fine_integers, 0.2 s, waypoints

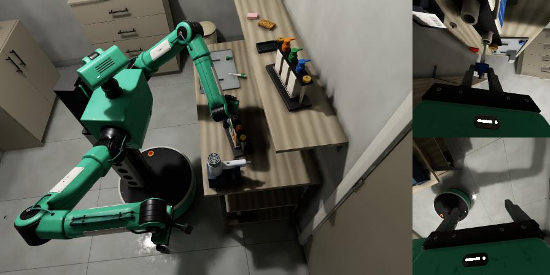R 403 -565 330, 0 0 -100, 0 -100 0, 110. L 571 140 241, 15 85 -50, -99 17 -1, 32. Base. Camera 650 -773 1250, -15 55 -82, 99 11 -10
40348,-56528,33020,-31395,3,32,11000,57071,14027,24119,-14216,16830,8136,3173,0,0,0

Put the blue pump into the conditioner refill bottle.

40332,-56488,33037,-31405,3,13,11000,57071,14027,22319,-14219,16954,8186,2619,11,-68,-5
